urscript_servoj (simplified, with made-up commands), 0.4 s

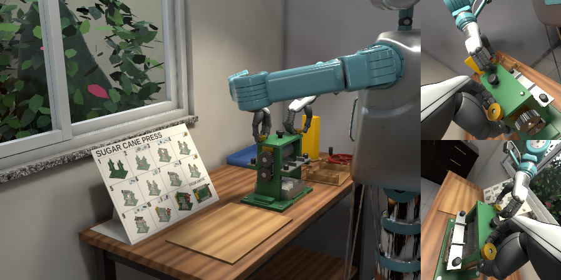R joints 83 45 -93 124 59 -54 32, 394 -74 232, 0 -2 -100, 57 82 -2, 31, tips 16 25 123, 22 71 125, 4 71 125. L joints 81 36 -86 93 102 -57 -39, 463 78 234, 0 1 -100, -3 100 1, 36, tips 17 -21 124, 21 -73 125, 4 -72 125. Torso joints 404. Base. Camera -343 1433 647, 58 -77 -26, -80 -60 -2
right: servoj([1.4430, 0.7807, -1.6266, 2.1661, 1.0301, -0.9372, 0.5536])
right: rq_move(172)
right: set_thumb([0.016, 0.025, 0.123])
right: set_index([0.022, 0.071, 0.125])
right: set_middle([0.004, 0.071, 0.125])
left: servoj([1.4170, 0.6315, -1.5002, 1.6156, 1.7729, -0.9997, -0.6782])
left: rq_move(159)
left: set_thumb([0.017, -0.021, 0.124])
left: set_index([0.021, -0.073, 0.125])
left: set_middle([0.004, -0.072, 0.125])
set_torso([0.404])
set_base([0.000, 0.000, 0.0000])

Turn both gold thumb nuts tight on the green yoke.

right: servoj([1.4869, 0.7204, -1.6329, 1.8782, 1.7609, -0.9015, -0.6065])
right: rq_move(167)
right: set_thumb([0.016, 0.023, 0.124])
right: set_index([0.022, 0.070, 0.125])
left: servoj([1.3722, 0.7125, -1.5017, 1.9309, 1.0851, -0.9502, 0.4458])
left: rq_move(160)
left: set_thumb([0.016, -0.021, 0.124])
left: set_index([0.021, -0.072, 0.126])
